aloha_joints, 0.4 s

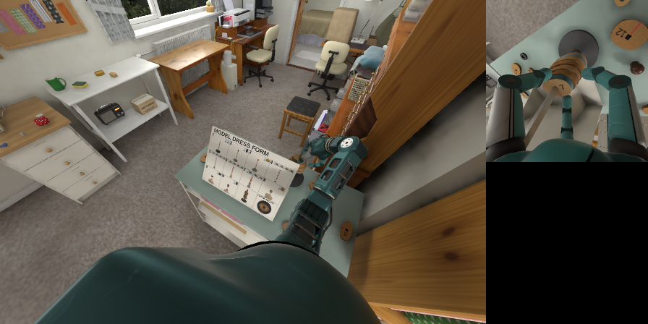R joints 8 43 75 43 -83 153, 644 45 945, 2 36 -93, -83 -51 -21, 56, tips 0 -37 152, 31 18 153, -32 18 152. Torso joints 644. Base. Head 32 52. Camera 94 40 1532, 52 32 -79, 53 -85 0
[0.146, 0.748, 1.315, 0.749, -1.440, 2.673, 0.38, 0.000, -0.037, 0.152, 0.031, 0.018, 0.153, -0.032, 0.018, 0.152, 0.644, 0.000, 0.000, 0.000, 0.558, 0.910]

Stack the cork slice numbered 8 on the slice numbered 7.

[0.162, 0.773, 1.331, 0.755, -1.480, 2.691, 0.40, 0.000, -0.038, 0.152, 0.033, 0.019, 0.152, -0.034, 0.019, 0.152, 0.644, 0.000, 0.000, 0.000, 0.556, 0.910]
